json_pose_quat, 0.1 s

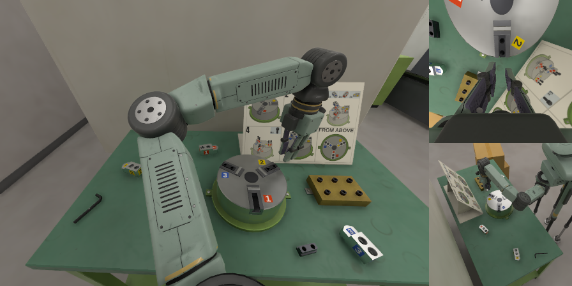R 656 -112 147, -1 1 -100, 77 64 0, 19. Base. Camera 240 20 484, 76 18 -63, 23 -97 0
{"arm": {"position": [0.656, -0.112, 0.147], "rotation": [0.007, -0.424, -0.906, -0.005], "gripper": 0.019}, "base": [0.000, 0.000, 0.000]}

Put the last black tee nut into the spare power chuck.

{"arm": {"position": [0.610, -0.124, 0.153], "rotation": [0.018, -0.447, -0.894, -0.013], "gripper": 0.036}}
